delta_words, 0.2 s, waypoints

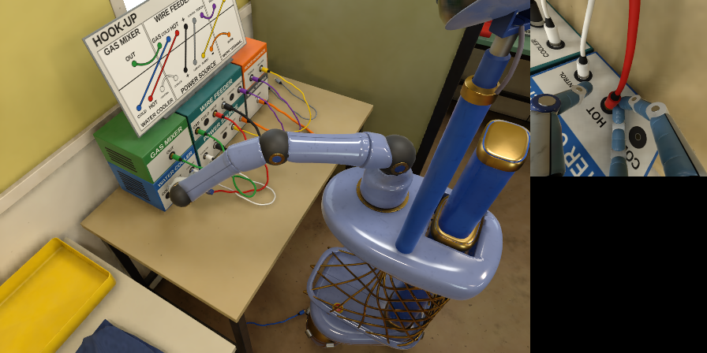R -338 1049 844, -23 70 67, -56 47 -68, 30, tips 0 -49 148, 6 6 146, -10 6 146. Base. Camera 1911, -3 76 64, 100 4 0

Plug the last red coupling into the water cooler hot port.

R left 1 up 3 away 4 tipaway 0 open 9t500499499i501500500m485492502 B500500500
